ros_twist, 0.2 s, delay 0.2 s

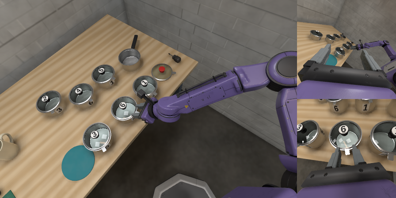R 551 3 92, 55 42 -72, 61 -79 0, 37. L 342 489 315, 70 -71 -10, -64 -68 36, 94. Camera 252 55 755, 44 -17 -88, -47 -88 -7

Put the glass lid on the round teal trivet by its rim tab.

right_twist: {linear: {x: 0.003, y: -0.002, z: -0.005}, angular: {x: 0.00, y: 0.00, z: 0.00}}
right_gripper: {position: 0.037}
left_twist: {linear: {x: 0.000, y: 0.000, z: 0.000}, angular: {x: 0.00, y: 0.00, z: 0.00}}
left_gripper: {position: 0.094}
